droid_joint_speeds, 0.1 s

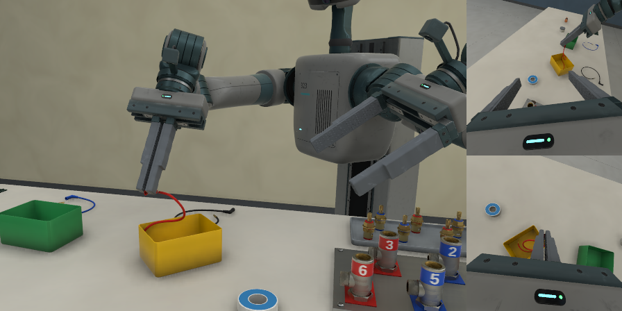R joints 86 -17 -68 61 -121 79 19, 690 317 138, 39 38 -84, 80 -60 10, 4. L joints -33 65 68 128 -85 72 12, 460 508 197, 76 -31 -57, -24 -95 21, 128. Torso joints 611. Camera 832 947 318, -42 -89 -20, -91 42 1

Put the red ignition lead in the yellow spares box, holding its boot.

[-0.15, -0.07, -0.03, -0.06, -0.09, 0.04, 0.56, 1.00, 0.00, 0.00, 0.00, 0.00, 0.00, 0.00, 0.00, 0.00, 0.000]
